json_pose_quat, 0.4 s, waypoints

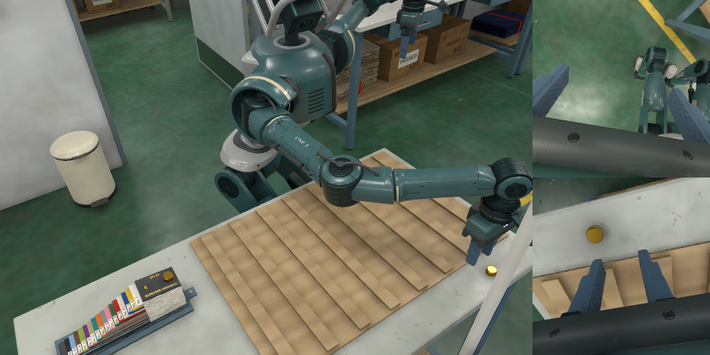R 608 -296 858, 0 -1 -100, -50 -87 1, 38. L 273 359 1014, 1 1 -100, 1 -100 -1, 110. Base. Camera 518 -1000 1570, -40 66 -63, 88 47 -6
{"right": {"position": [0.608, -0.296, 0.858], "rotation": [0.003, 0.966, -0.258, 0.000], "gripper": 0.038}, "left": {"position": [0.273, 0.359, 1.014], "rotation": [0.004, -1.000, -0.004, -0.003], "gripper": 0.110}, "base": [0.000, 0.000, 0.000]}

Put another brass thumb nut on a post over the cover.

{"right": {"position": [0.639, -0.283, 0.849]}}
